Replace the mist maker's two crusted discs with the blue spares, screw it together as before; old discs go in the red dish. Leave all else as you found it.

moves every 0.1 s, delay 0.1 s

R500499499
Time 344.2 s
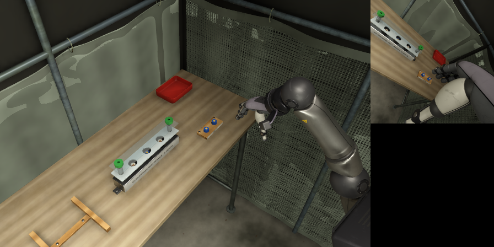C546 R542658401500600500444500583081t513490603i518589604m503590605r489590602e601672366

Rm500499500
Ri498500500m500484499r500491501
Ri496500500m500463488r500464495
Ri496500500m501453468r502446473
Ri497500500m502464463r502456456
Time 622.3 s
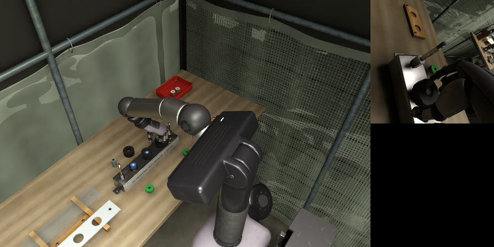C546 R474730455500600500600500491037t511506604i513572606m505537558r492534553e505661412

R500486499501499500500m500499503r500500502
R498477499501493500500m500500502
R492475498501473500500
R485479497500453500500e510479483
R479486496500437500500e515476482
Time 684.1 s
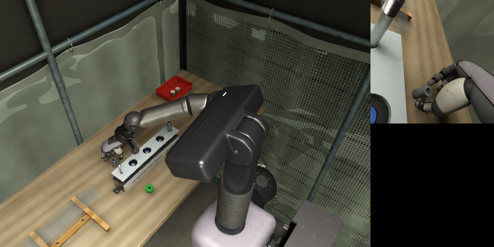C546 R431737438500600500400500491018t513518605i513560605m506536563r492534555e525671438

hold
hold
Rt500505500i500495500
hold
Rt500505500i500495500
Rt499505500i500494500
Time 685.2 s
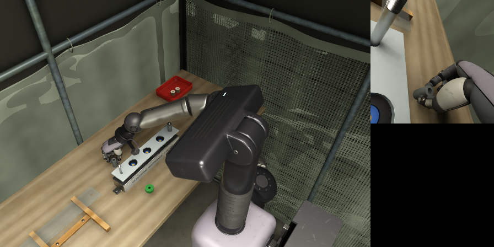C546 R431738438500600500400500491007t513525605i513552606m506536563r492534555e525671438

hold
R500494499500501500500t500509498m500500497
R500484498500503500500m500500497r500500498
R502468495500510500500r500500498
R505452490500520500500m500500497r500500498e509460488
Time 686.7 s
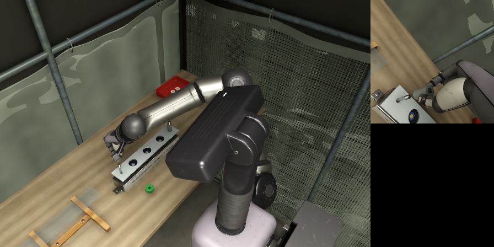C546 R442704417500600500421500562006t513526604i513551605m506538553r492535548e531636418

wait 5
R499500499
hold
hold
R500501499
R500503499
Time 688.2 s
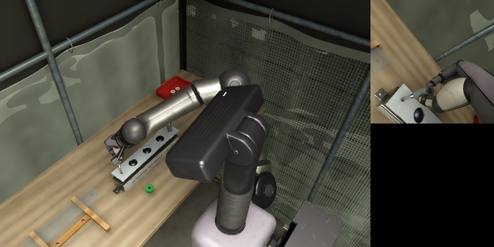C546 R442706416500600500422500563006t513526604i513551605m506538553r492536547e530636418

R500507499
R500507499
R500506499
R500506499
R500507499
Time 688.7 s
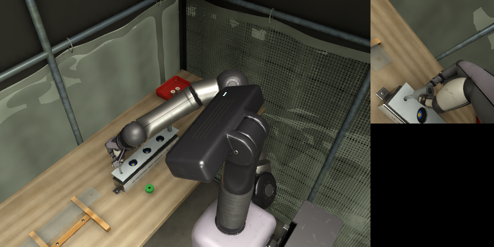C546 R442709416500600500422500563006t513526604i513551605m506538553r492536547e529637418

R500507499
R500507499
R500507499
R500507499
R500507499
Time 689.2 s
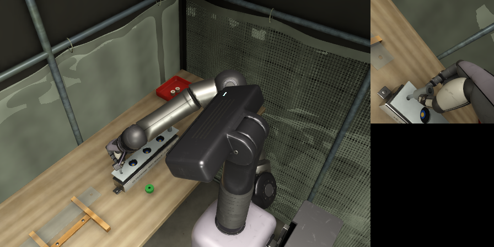C546 R442712416500600500422500563006t513526604i513551606m506538553r492536547e528637418

R499507499
R499507499
R500507499
R500507499
R500507499
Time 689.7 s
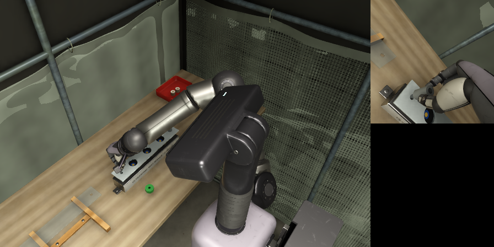C546 R442716416500600500422500563006t513526604i513551605m506538553r492536547e526638418

R500506499
R500506499
R500507499
R500507499
R500506499
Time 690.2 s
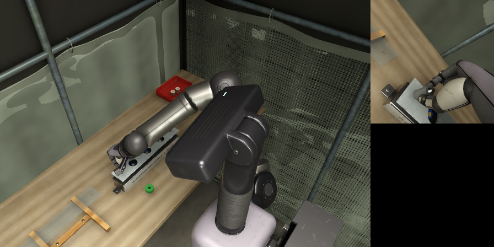C546 R442719416500600500422500563006t513526604i513551605m506538553r492536547e525638418

Re498503503
hold
hold
R500500499
hold
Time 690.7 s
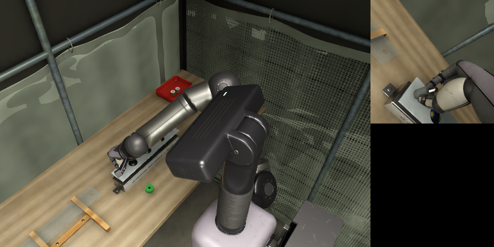C546 R442720416500600500422500563006t513526604i513551605m506538553r492536547e524639419

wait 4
Rt501506498i501493498
Rt500502499i500498499
Rt500499500i500501500
Rt500498500i500502500
Rt500497500i500503500
Rt500496500i500504500
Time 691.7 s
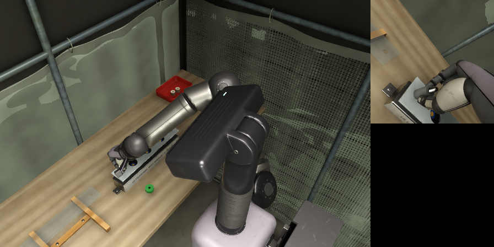C546 R442720416500600500422500563008t513524604i513553606m506538553r492536547e524639419

R499499499t500494500i500507500m500499504r500499504
Rt500496500m500500505
Rm500500505r500499505
Rm499500505r500499505
R500497499m499500504
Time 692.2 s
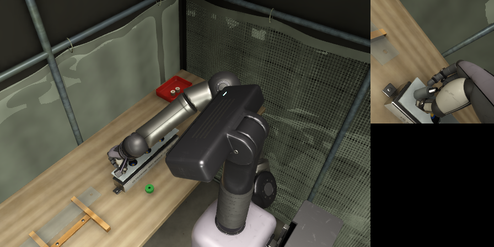C546 R442720416500600500422500563017t513519604i513560605m506537557r492534551e524639419

R500488499m500500504
R500477498m500500502
R496469496
R491469491
R477483480500501500500
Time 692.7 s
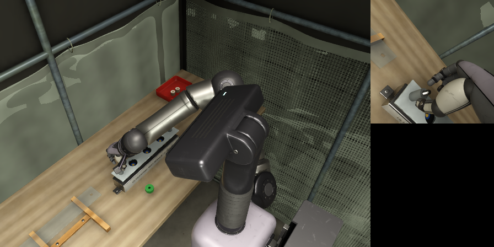C546 R442714415500600500422500563018t513519604i513561606m505537562r492534555e526637418

R462500467
R450517457e442509473
R444527452e436517470
R443532450e435524467
R444533450e438530464
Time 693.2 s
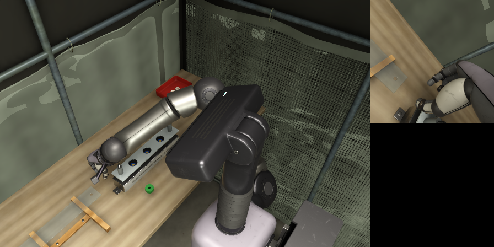C546 R427714404500600500423500564018t513519604i513561606m505537562r492534555e511638409

R444533450e442536462
R446532451e447541461
R453528457e456540464
R462523465e467536470
R473516476e478529479
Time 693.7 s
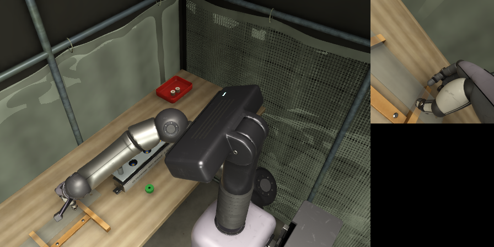C546 R404728384501600500423501564018t513519604i513561606m505537562r492534555e487652395

R483510484e485522488
R491505492
hold
R499500499
hold
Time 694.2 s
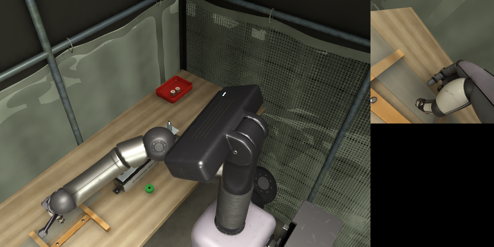C546 R396732378500600500423500564018t513519604i513561606m505537562r492534555e481661389

hold
hold
hold
R501499500
R501499501
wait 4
Rt500497501i500504501m500500504
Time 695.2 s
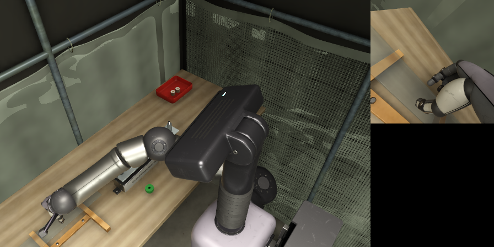C546 R396732378500600500423500564018t513519604i513561606m505537562r492534555e481661389

Rt500488502i501514502m499501518
Rt500478500i503522500m498519535
Rt500476498i506523498m498546538
Rt500482497i505515497m500546525
Ri504508498m502536508
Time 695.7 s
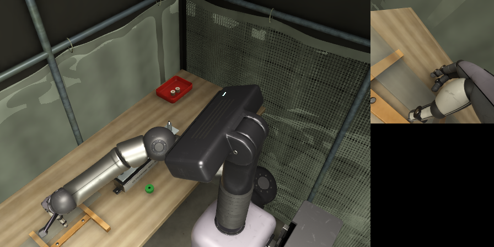C546 R396732378500600500423500564065t512496605i517584606m503564603r492534555e481661389

Rm502517500
hold
hold
hold
R501507499t500509501i500493501m500492500
R502514499t500507502i500496501m500499500e497509503
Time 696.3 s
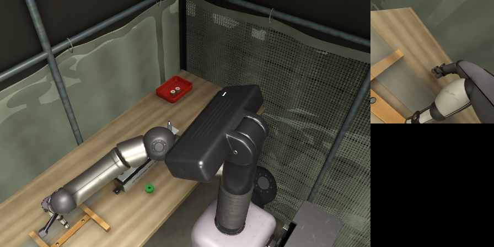C546 R396732378500600500423500564081t512490603i520589604m505590605r492534555e481661389

R502517499t500512502i500497501m500497500r500500499e496512505
R501514500t500504500i500495500m500495500r500500501e497512506
R501509500i500495500m500495500e498508504
Rm500495500
Rt500501500i500501500m500499500
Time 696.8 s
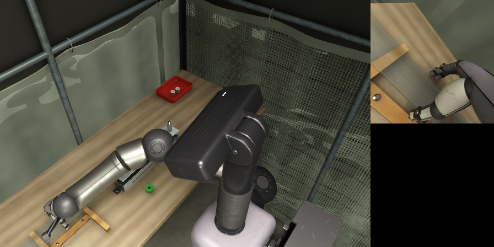C546 R397738378500600500423500564068t513501605i520580606m505582605r492534555e480665391

Rt500499500i500499500m500498500
hold
Rt500499500
Rt500509500i500494500m500492500
Rt500513500i500489500m500488500
Rt500512500i500489500m500488500
Rt500499500i500489500m500491500
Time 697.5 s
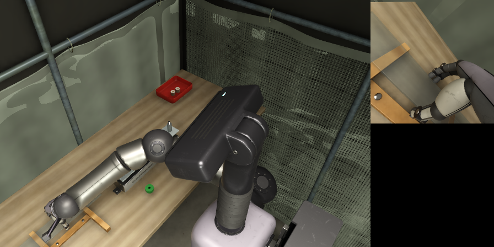C546 R397738378500600500423500564055t513506605i519574606m505573605r492534556e480665391

Rt501514499i500496500m500494499r500500499
Rt502531494i499491499m500489497r500500497
Rt504545488i499486498m500485495
Rt503541489i499483498m500482495
R500495499t503541487i499478496m499478493r500500498
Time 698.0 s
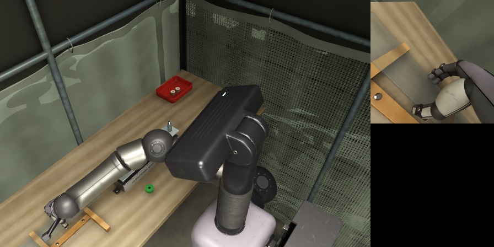C546 R397738378500600500423500564050t513509604i520571606m505571605r492534553e480665391

R500488499t503540487r500500498
R502475501m499478494r500500498
R504460503
R510447509i498480497r500500498e517472512
R518439517e525466520
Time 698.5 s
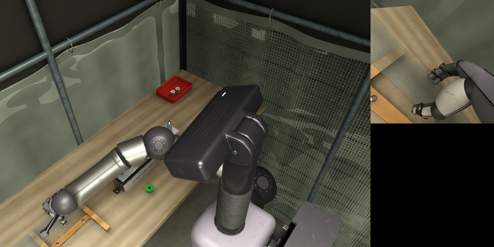C546 R397732378500600500423500564050t513508605i520571605m505571605r492534551e481661392

R529441527e534463529
R539448537r500501498e542462536
R547461544e549467541
R553473549e554473543
R556484552e557481543
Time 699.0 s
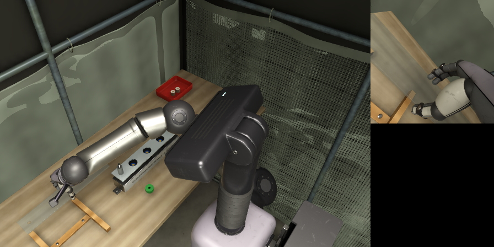C546 R409710390500600500423500564050t513509605i519571605m505571605r492535548e495647403

R557490553r499501499e559488541
R557494554e561494539
R557496553e563500536
R556497553e564505533
R556497553e566511530
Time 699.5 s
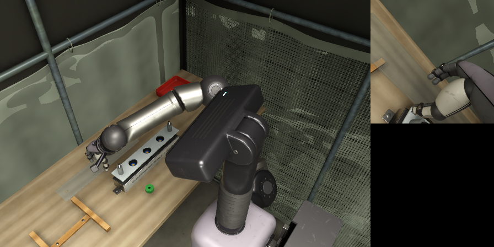C546 R432705412499600500423499564050t513509605i519571605m505571605r491536547e520642420

R556498553e566516526
R555499552e566522523
R550502546
R541507538
R529511526
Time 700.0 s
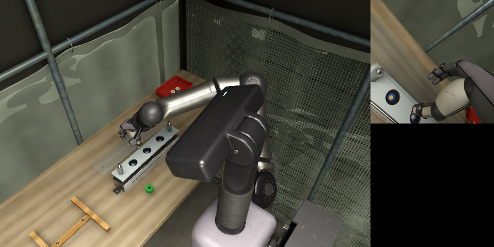C546 R455705433499600500423500563050t513509605i519571605m505571605r491536547e547648430

R517512515
R508510507
hold
hold
hold
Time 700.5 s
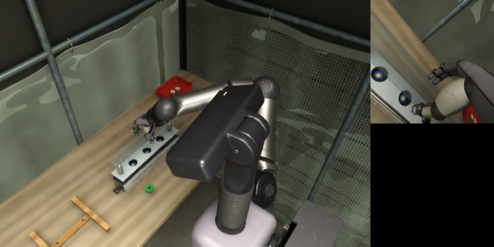C546 R463709441500600500423500563050t513509605i519571605m505571605r491536547e556654433

hold
hold
hold
R499499498
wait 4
Rt503541487i499479497r501496502
hold
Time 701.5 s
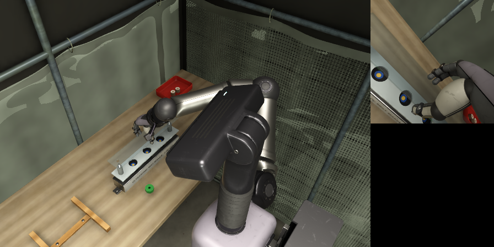C546 R463709441500600500423500564050t513509605i519571605m505571605r491536547e556654433

hold
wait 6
R500501499500499500500
R500503499499499501500
R501505499499499502500
R501506499499499502500
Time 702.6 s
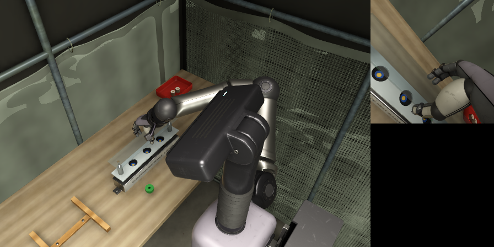C546 R463710441500600500422500563050t513509605i520571605m505571605r492532549e556654433

R500506499
R500506499
R499506499
R500506499
R500506499
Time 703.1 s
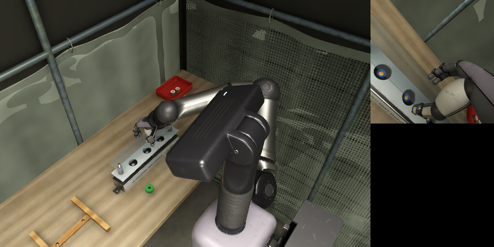C546 R463713441498600499422499562050t513509605i520571605m505571605r492532549e557656433

R500506499
R500506499
R500506499
R499505499
R499503499
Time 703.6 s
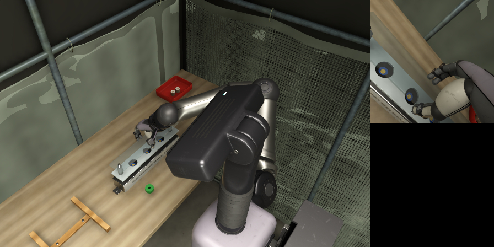C546 R463716441498600499422499562050t513509605i520571605m505571605r492532549e556656434

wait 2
R500501499t502534491i499483498m500483496
Rt500513499i500494500m500493499
Rt500499500i500501500m500501500
Rt500498500i500502500m500502500
Rt500497500i500503500m500503500
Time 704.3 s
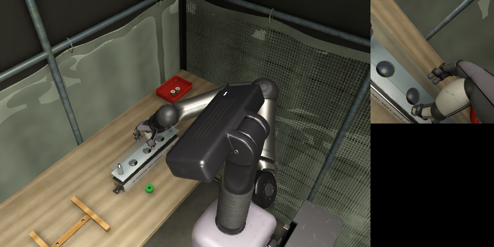C546 R463716441498600499422499562053t512507605i520572605m505572605r492532549e556656434

Rt500497500i500504500m500504500
Rt500489499i500510500m500510500r500501503
Rt500492500i500507500m500507500r500501504
Rt500496500i500502500m500502500r500501505
Rt500501500i500498500r500501504
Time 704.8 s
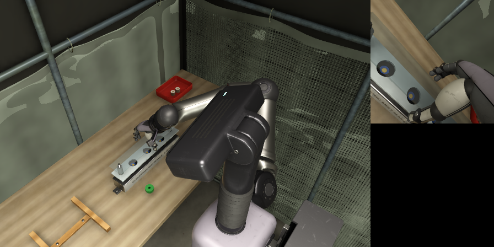C546 R463717441498600499422499562072t512497604i520581606m505581605r492532552e556656434

hold
hold
R500498499t500501500
R500490498501499499500
R500480495501497498500
R501474482501485498500e508499498
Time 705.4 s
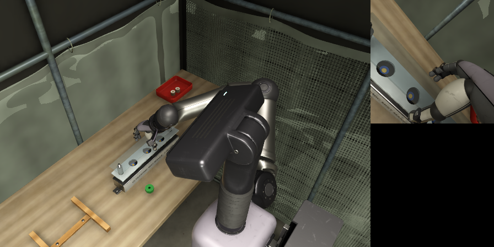C546 R463716441498600499422499562068t512499604i520579606m505579605r492533555e556656434

R503474465501471499500e515505499
R505482449501456500500e517512502
R507491439500447500500e513515504
R506508439500443500500e505518507
R505526445500442500500e496521510
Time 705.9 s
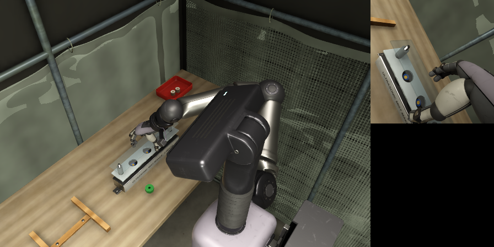C546 R464708427500600500403500525068t512499604i520579606m505579605r492533555e561658434

R504544458500442500500e487525513
R503555470499443500500e479528515
R501555482499450501500
R500548490499460501500
R500535495500475501500
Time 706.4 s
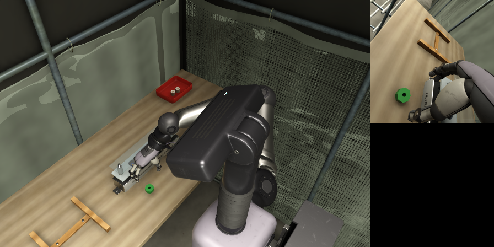C546 R466724410501600500415501448068t512499604i520579606m505579605r492533555e556667439

R500523497500486501500
R500512498
R500505499500498500500
hold
R500500499
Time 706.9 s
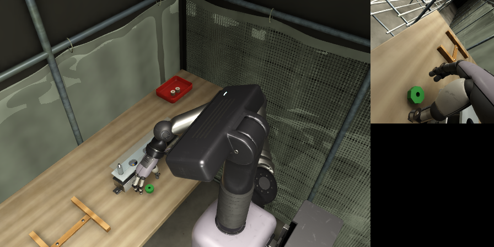C546 R466734409500600500429499430068t512499604i520579606m505579605r492533555e551672440

hold
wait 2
Rt500498500i498503500m500491499
Rt500495500i496506499m499471487
Rt500492499i494508498m499462471
Rt500492499i494507498m500469462
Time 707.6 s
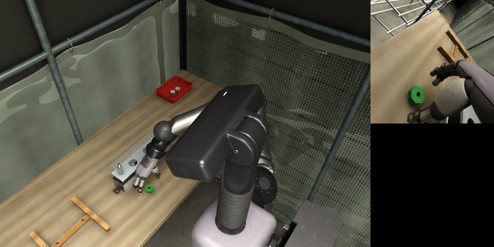C546 R466734409500600500429500430063t512496604i517584605m504559599r492533555e551672440

Rm501485471
Ri498502500m501496488
Rm501499494
hold
R500504499500504500500t500507501i500493501
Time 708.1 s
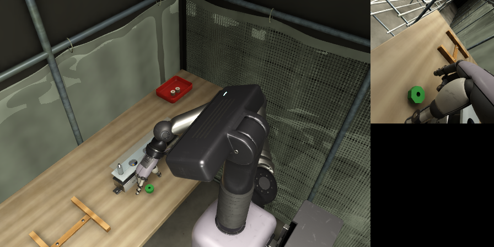C546 R466734409500600500429500430061t512489603i512589604m505537564r492533555e551672440

R500512499500511500500t500512501i500488501
R500518499500515500500t500514501i500488501
R500519499500512500500t500512500i500492499
R500514499t500505500i500493499
R500508499t500506500i500497500
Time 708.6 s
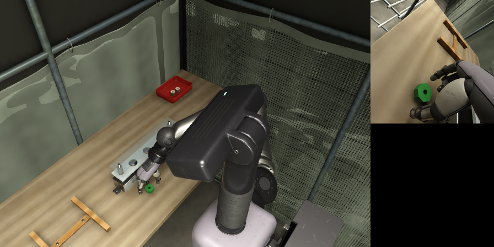C546 R466739409500600500420500440038t512505604i513574605m505537562r492533555e551671440

Ri500498500
Rt501516499i501487499m500500498r500501499
Rt500501500i500498500m499500500r500501500
hold
Rt500494500m500500501r500500501
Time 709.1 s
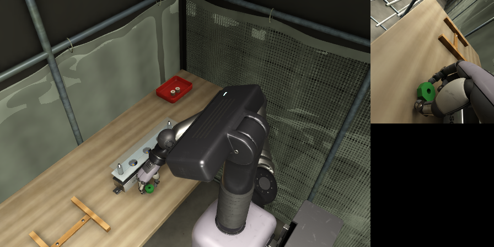C546 R466741409500600500419500441025t513514604i513565605m505537562r492534555e551672440

hold
Rt500507500i500493500
Rt500513500i500488500
Ri500488500
Rt500511500i501487500
Rt500503500i500498500
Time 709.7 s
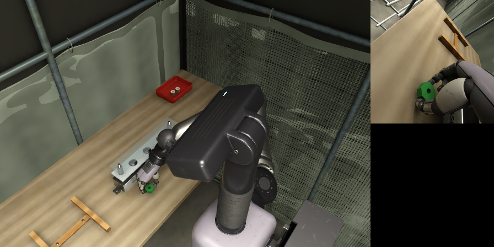C546 R466741409500600500419500441016t513519605i513559606m505537562r492534556e551672440

Rt500504499i501493498m500500499r500500499
Rt501510497i502488496m500500497r500500497
Rt501514496i502485495
R499496499500499500500m500500497
R499485499501495500500t501516496i501486496m500500497r500500498
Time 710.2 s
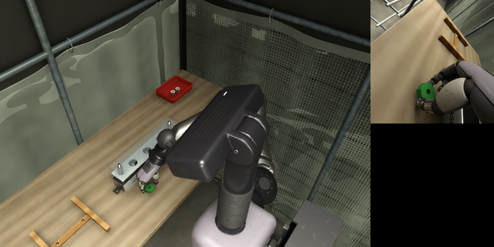C546 R466741409500600500419500441015t513519605i513557605m505537560r492534553e551672440

R498469497501485500500r500500498
R497451493501467500500m500500497r500500498
R492439491500451500500e470492499
R480436493499440500500m500500498r500500498e445489496
R468440500499437500500m500500498r500500498e425488490
